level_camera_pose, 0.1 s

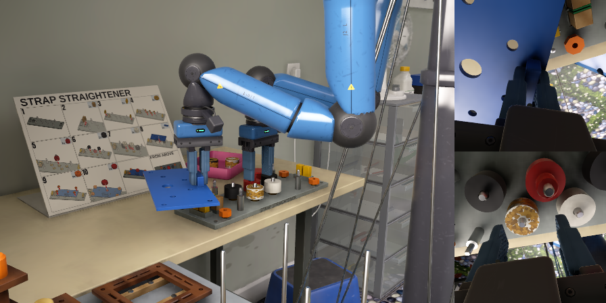R 78 335 1162, 0 100 0, 70 -1 71, 56. L -60 300 996, 0 100 0, 97 0 26, 13. Base. Camera 404, 0 24 97, 100 0 0
R519584541500600500570499571056 L485575499500600500597500526013 B500500500

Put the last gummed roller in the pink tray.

R518589539500600500570500571056 L485575499500600500597500526000
